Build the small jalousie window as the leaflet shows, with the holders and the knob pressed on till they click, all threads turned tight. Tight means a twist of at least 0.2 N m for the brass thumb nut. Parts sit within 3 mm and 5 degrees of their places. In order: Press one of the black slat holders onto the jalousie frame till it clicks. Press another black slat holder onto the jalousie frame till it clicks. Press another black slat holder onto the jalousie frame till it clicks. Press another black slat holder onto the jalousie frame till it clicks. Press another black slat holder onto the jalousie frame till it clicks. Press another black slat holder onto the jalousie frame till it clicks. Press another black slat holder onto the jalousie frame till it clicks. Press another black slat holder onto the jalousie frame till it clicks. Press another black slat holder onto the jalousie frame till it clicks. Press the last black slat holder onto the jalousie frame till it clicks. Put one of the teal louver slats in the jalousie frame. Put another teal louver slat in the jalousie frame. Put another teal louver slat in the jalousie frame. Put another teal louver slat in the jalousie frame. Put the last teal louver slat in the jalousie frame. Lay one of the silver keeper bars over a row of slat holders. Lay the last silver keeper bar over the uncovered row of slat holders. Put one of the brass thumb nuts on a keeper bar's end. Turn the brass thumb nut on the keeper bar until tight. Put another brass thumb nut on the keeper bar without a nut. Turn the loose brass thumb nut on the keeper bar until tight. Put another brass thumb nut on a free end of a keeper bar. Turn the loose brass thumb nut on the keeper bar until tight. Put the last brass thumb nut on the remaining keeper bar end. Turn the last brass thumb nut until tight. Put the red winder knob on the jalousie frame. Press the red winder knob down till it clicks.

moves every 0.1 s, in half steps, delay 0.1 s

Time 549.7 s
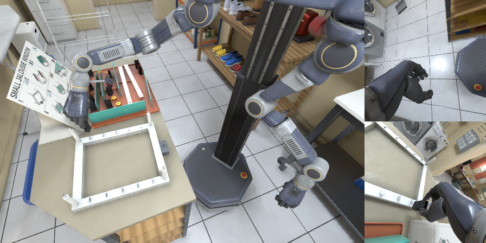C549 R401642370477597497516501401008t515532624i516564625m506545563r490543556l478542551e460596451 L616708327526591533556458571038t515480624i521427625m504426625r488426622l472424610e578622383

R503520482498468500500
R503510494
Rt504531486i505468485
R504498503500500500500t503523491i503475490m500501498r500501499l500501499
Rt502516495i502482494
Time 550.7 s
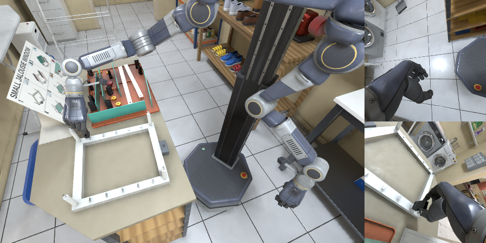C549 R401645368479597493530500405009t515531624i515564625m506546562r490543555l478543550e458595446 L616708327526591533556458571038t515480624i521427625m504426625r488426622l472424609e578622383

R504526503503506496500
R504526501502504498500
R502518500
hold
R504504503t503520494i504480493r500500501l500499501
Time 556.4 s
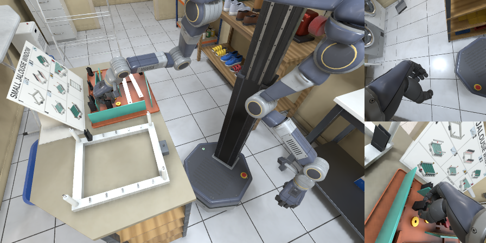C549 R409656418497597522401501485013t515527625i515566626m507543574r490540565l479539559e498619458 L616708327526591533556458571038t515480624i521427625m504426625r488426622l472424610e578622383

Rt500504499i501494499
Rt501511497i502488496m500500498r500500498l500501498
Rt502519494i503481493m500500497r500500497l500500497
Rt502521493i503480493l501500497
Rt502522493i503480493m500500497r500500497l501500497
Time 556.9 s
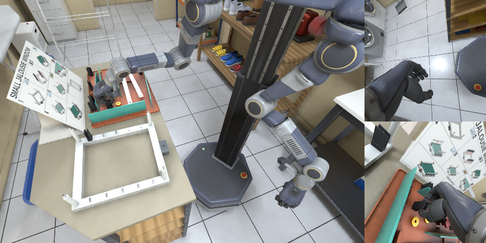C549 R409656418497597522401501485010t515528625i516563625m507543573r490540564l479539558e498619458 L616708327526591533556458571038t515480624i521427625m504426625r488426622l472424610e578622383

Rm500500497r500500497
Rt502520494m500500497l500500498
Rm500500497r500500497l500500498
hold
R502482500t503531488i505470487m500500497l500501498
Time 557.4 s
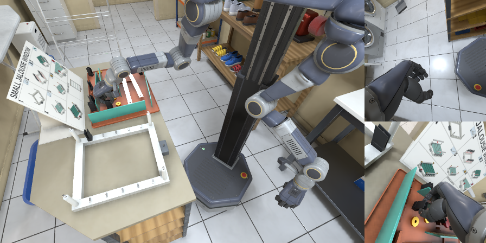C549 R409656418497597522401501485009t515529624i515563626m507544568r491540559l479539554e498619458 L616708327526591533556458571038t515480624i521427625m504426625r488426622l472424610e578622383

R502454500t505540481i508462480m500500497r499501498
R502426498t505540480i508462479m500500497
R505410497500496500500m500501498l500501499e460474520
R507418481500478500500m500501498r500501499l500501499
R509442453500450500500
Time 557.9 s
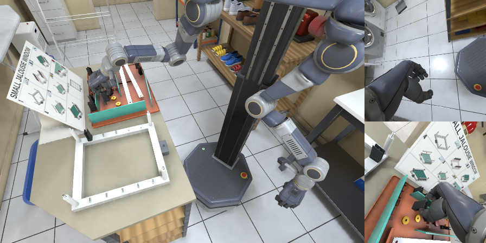C549 R409638416495597522402500478008t515530624i515562625m507544564r490541557l478541552e490614462 L616708327526591533556458571038t515480624i521427625m504426625r488426622l472424609e578622383

R512472433500428500500
R514498425500416500500r500501499l500501499e484476526
R514514423500412500500e476472525
R514518423498412500500e467468515
R514518423498412498500
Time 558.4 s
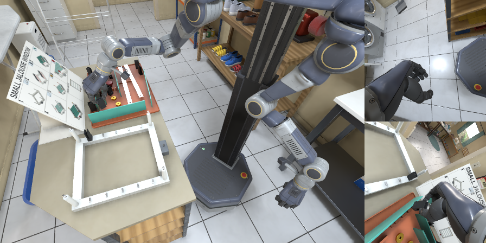C549 R412637396481597514445501416008t515531624i515563625m507545563r490542556l478542551e483607467 L616708327526591533556458571038t515480624i521427625m504426625r488426622l472424609e578622383

R514518423498412500500
R512518423498414500500
R512516425498416500500
R510520437498430500500
R509528457498452500500
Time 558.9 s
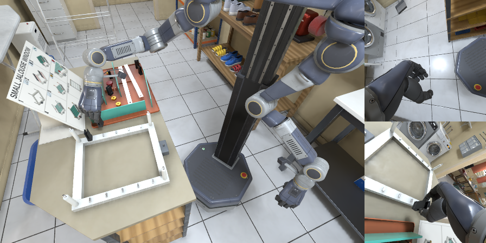C549 R414642375478598497519501402008t515531624i515563625m507545563r490542556l478542551e467599459 L616708327526591533556458571038t515480624i521427625m504426625r488426622l472424610e578622383

R507526479500474502500
R505512495500490502500
hold
hold
hold
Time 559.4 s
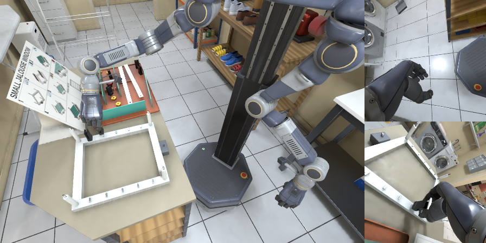C549 R415646372478597494531501405008t515531624i515563625m507545563r490542556l478542551e465599456 L616708327526591533556458571038t515480624i521427625m504426625r488426622l472424609e578622383

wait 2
R504510501498504502500
R506522501495506503500
R504524501498504502500e510510504
R504518501
R502508500
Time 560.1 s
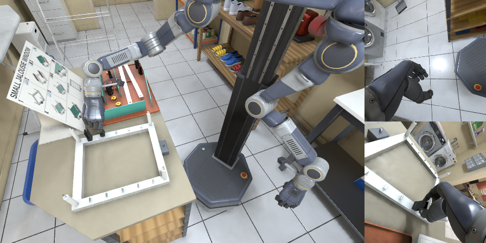C549 R415650372477597493528499404008t515531624i515563625m507545563r490542556l478542551e467601456 L616708327526591533556458571038t515480624i521427625m504426625r488426622l472424610e578622383

hold
hold
R502510502
R501516504
R501522506
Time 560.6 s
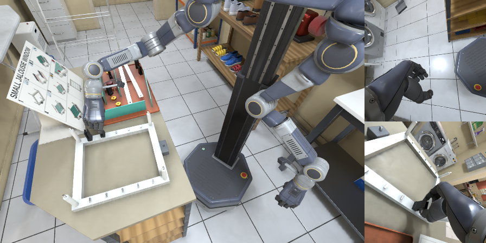C549 R415651372477597492528499404008t514531624i515563625m507545563r490542556l478542551e468602456 L616708327526591533556458571038t515480624i521427625m504426625r488426622l472424609e578622383

R501526508t507538481i508461478r500501500
R500530514
R497530518t506537482
R498528516
hold
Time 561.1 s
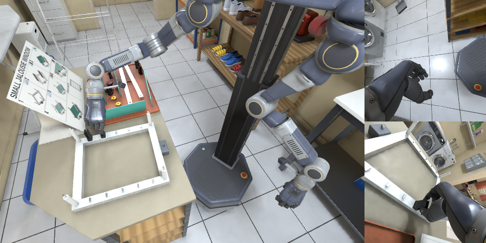C549 R415652373476597491528498404007t514534623i515566625m507545563r490543556l478542551e469603457 L616708327526591533556458571038t515480624i521427625m504426625r488426622l472424610e578622383

hold
hold
R503512505t503519493i504477492
R507498497t500499500i500499500
R505496497t500499500i500501500
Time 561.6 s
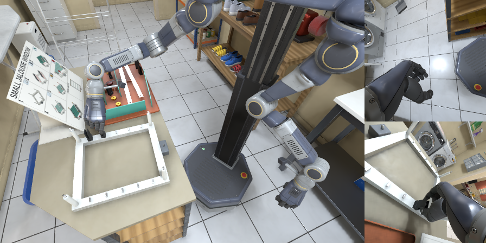C549 R415652373477597492527499404008t513532623i515566625m507545563r490543556l478542551e469603457 L616708327526591533556458571038t515480624i521427625m504426625r488426622l472424610e578622383

R504494499t500498499i500503500
R504492499t500498499i500504500
R504486499t500491500i500508500m500499503r500499502l500499501
R504460501t501489501i500506500m500500506r500497503l501497503
R500434510500508500500i500502500m500500506r500498506l500498504e489476519
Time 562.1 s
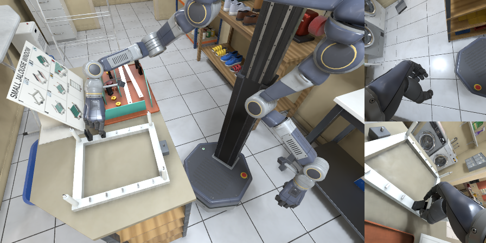C549 R415648373477597493528500404020t514524623i515574625m507544566r490542557l478541552e468601457 L616708327526591533556458571038t515480624i521427625m504426625r488426622l472424610e578622383

R494436542500534500500t501496501m499500506r500499504l501498506e514484543
R488452579500560500500m499499505r500500503
R482476604500580500500m500499504r500500502l501500504
R478496614500592500500t501501500m500500502r500500502l500500502
R478504618500596500500m500500502r500500502l500500502
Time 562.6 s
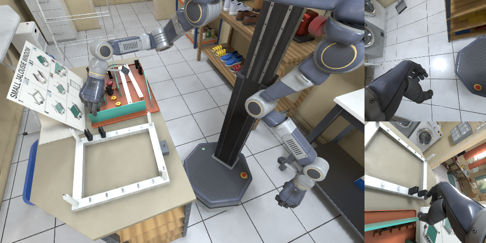C549 R411638395477597507470499405024t514520624i515574625m506543573r490540563l479539558e481604470 L616708327526591533556458571038t515480624i521427625m504426625r488426622l472424609e578622383

R476504618500596498500r500500502
R476506618500596498500r500500502
R473506619502594500500r500500502e542544464
R471504621502594500500e531556430
R473506623500596500500e512552413
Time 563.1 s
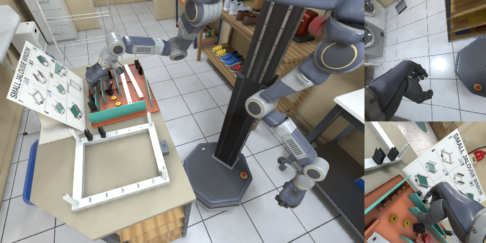C549 R403639428491597521407499464023t515520624i515574625m506543574r490540566l479539560e495616463 L616708327526591533556458571038t515480624i521427625m504426625r488426622l472424610e578622383

R477510624502598498500e490536420
R477510624502596498500e469510451
R477510622500596498500
R474508626500596498500
R475506624502594498500
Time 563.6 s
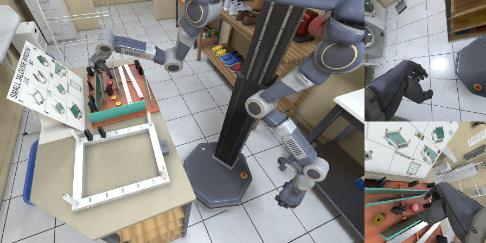C549 R397641462512598519415501552023t515520624i515574625m506543574r490540566l479539560e486617453 L616708327526591533556458571038t515480624i521427625m504426625r488426622l472424610e578622383

R476506616502588500500
R483514586502568500500
R490522553500544500500
R496516524500520500500
R501504506502506500500
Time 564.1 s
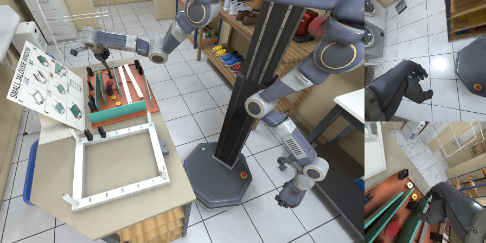C549 R393645483520597510454501589023t515520624i515574625m506543574r490540566l479539560e473608454 L616708327526591533556458571038t515480624i521427625m504426625r488426622l472424610e578622383

hold
hold
hold
hold
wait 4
R504522499498494502500e511506506
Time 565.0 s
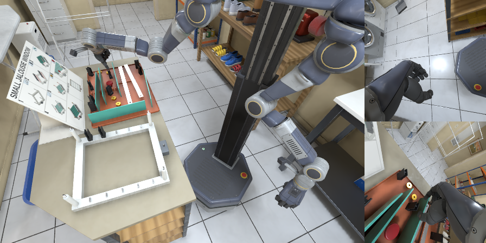C549 R393645482521597511454500589023t515520624i515574625m506543574r490540566l479539560e473608454 L616708327526591533556458571038t515480624i521427625m504426625r488426622l472424610e578622383

R506544499498488502500
R506550501500490500500
R504540503
R502522500
hold
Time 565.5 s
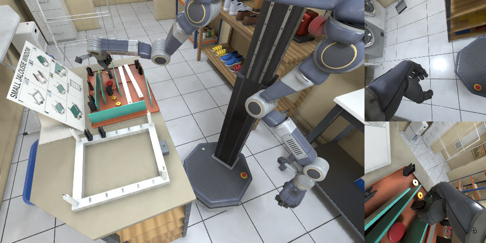C549 R393656482520597511449501586023t515520624i515574625m506543574r490540566l479539560e476610454 L616708327526591533556458571038t515480624i521427625m504426625r488426622l472424610e578622383

hold
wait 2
Rt500503500i500495500
Rt500504500
Rt500504500i500495500
Rt500504500i500494500
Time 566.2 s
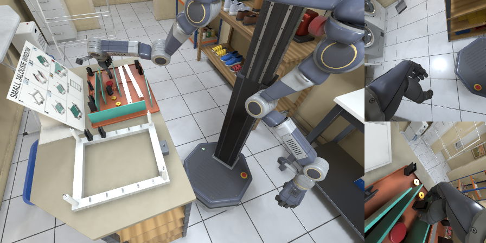C549 R393656482520597511449500586020t515522624i515571626m506543574r490540566l479539560e476610454 L616708327526591533556458571038t515480624i521427625m504426625r488426622l472424609e578622383

Rt500503500i500494500
Rt500503500i500494500
Rt500504500i501494500
Ri501494500
Rt500506499i501492498m500500499r500500499l500500499
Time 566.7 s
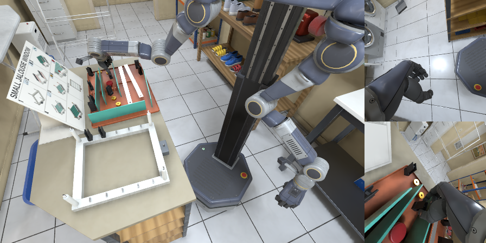C549 R393656482520597511449500586012t515526624i515564626m506543574r490540566l479539560e476610454 L616708327526591533556458571038t515480624i521427625m504426625r488426622l472424610e578622383

Rt501513496i502486495m500500497r500500497l501500497
Rt502520494i503481492
Rm500500497r500500497
Rt502522494i503481493m500500497r500500497l501500497
Rm500500497
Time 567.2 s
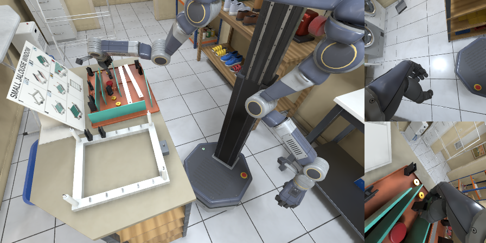C549 R393656482520597511449500586010t515527624i516561625m506543571r490540563l479539557e476610454 L616708327526591533556458571038t515480624i521427625m504426625r488426622l472424609e578622383

Rt502521494m500500497r500500497
R502492500t502525492i504477491m500500497r500500497l500500498
R502466500t504537484i507465482m500500497
R505436495500496500500t505540481i508462479m500500497r499501498l500501498
R512422474500478500500m500500497r499501498
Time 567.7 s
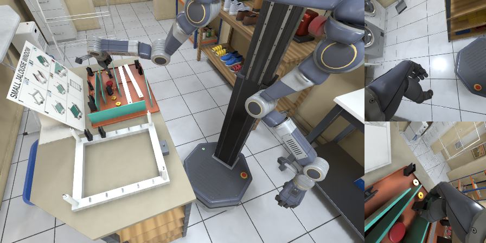C549 R393653482520597511449500586009t515528624i515561625m506544567r491540559l479539553e476610454 L616708327526591533556458571038t515480624i521427625m504426625r488426622l472424610e578622383

R523426445500458500500l500501499
R534452414500434500500m500501498r500501499l500501499e557536499
R539480391500416500500e574544491
R542494383498410500500
R543494381498408500500m500501499r500501499l500501499e568540464
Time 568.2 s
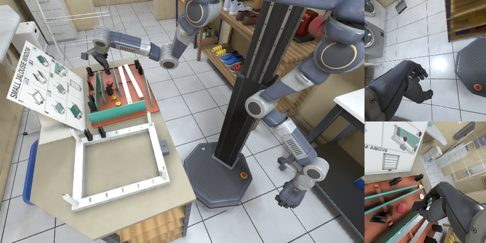C549 R400638462510597520411500545009t515529624i516561625m506544563r490541557l479541552e491619452 L616708327526591533556458571038t515480624i521427625m504426625r488426622l472424610e578622383

R542494383500408500500e558536450
R542494385500408500500e549526457
R542496385498408500500
R542494385498408500500e522510477
R542494385500408500500e506504485
